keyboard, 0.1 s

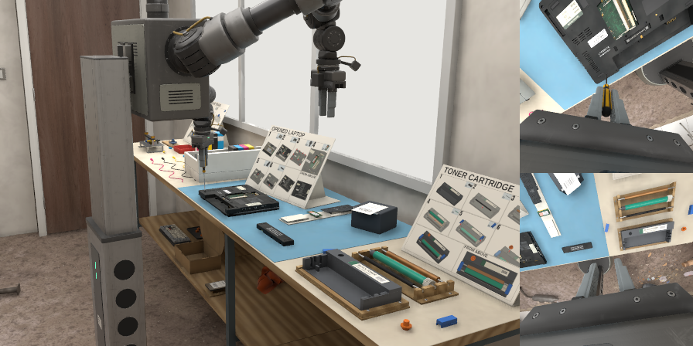R 194 216 1611, 0 100 0, 48 0 -88, 30. L -226 502 2198, 1 100 1, -34 1 -94, 14. Base. Camera 1457, 0 24 97, 100 0 0

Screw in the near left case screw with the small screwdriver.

L> d1 e12 x14
